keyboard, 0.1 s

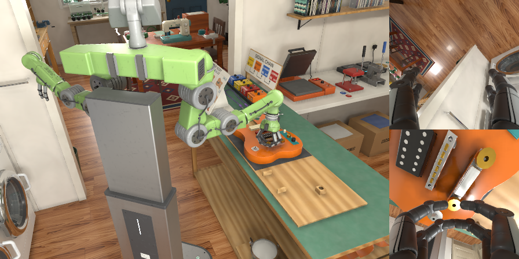R 328 882 1248, -9 99 -11, 78 0 -63, 19, tips 19 -17 130, 18 18 130, -18 6 129, -18 -5 129. L -859 661 1596, -6 84 54, -47 45 -76, 126, tips 18 74 147, 18 -74 147, -18 -74 147, -18 74 147. Base. Camera 966, -3 52 85, 100 5 0

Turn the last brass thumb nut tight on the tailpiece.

R> a1 w1 e3 x15
